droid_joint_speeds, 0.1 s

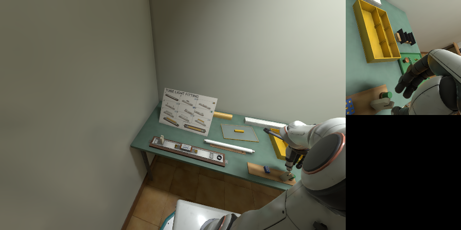R joints 34 4 124 -66 39 51, 431 -375 144, -24 -17 -96, 54 -84 2, 27, tips 21 42 177, 33 90 178, 9 91 178, -14 57 94, -30 55 84. Torso joints 478. Base. Camera 23 172 752, 73 15 -67, 20 -98 0

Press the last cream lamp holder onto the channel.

[0.07, 0.19, 0.02, -0.26, -0.16, 0.26, 0.80, 0.000, 0.000, 0.000, 0.000, 0.000, 0.000, 0.000, 0.000, 0.000, 0.000, 0.000, 0.000, 0.000, 0.000, 0.000, 0.000, 0.000, 0.000, 0.00]
